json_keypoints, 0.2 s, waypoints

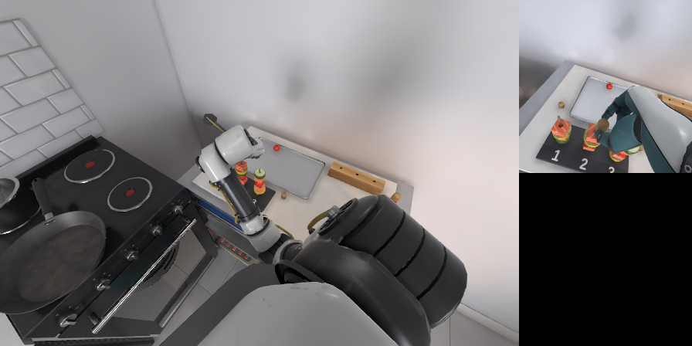R 434 -330 212, 38 7 -92, 18 -98 0, 7, tips 15 32 124, 15 64 125, 7 45 63, -10 42 56, -22 42 51. Base. Head -43 50. Camera 47 -56 689, 47 -43 -77, -68 -73 0
{"arm": {"points": [388.8, -338.3, 322.2, 432.0, -316.5, 211.6, 436.9, -343.5, 211.6], "thumb": [15.1, 32.1, 124.4], "index": [15.2, 64.4, 125.1], "middle": [6.7, 44.6, 62.9], "ring": [-9.9, 42.0, 56.1], "little": [-21.7, 42.0, 50.8]}, "base": [0.0, 0.0, 0.000], "head": [-0.745, 0.880]}

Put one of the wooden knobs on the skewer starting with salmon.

{"arm": {"points": [397.3, -336.5, 314.2, 441.1, -318.6, 203.5, 444.7, -338.2, 203.5], "thumb": [15.2, 40.4, 122.4], "index": [16.3, 56.6, 123.1], "middle": [6.7, 44.6, 62.8], "ring": [-10.4, 41.5, 56.8], "little": [-21.4, 42.0, 50.7]}}
